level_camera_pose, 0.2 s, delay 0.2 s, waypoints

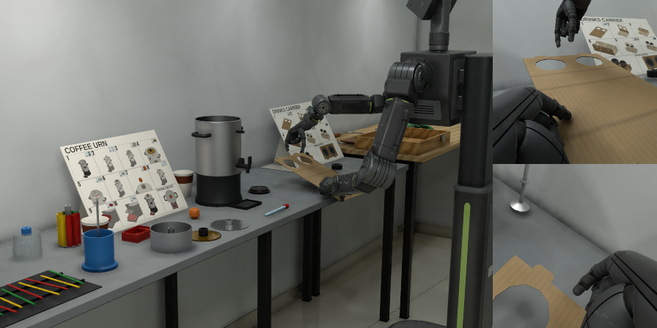R 193 500 2737, -7 97 -25, -86 7 50, 35, tips 13 7 105, 12 72 106, 5 37 62, -8 34 56, -18 33 50. L 322 628 2531, 25 68 69, 66 40 -64, 56, tips 13 6 103, 13 -89 104, 5 -36 63, -8 -34 56, -18 -33 50. Base. Camera 641, 0 20 98, 100 0 0
R548625934493597475414507550035t500500500i500500500m500500500r500500500l500500500 L581657883525568569566540436056t500500500i500500500m500500500r500500500l500500500 B500500500

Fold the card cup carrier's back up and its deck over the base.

R545631938505595468417521551035t500500501m500500499r500500499l500500499 L580657883526568569566539436056t500499500i500501500
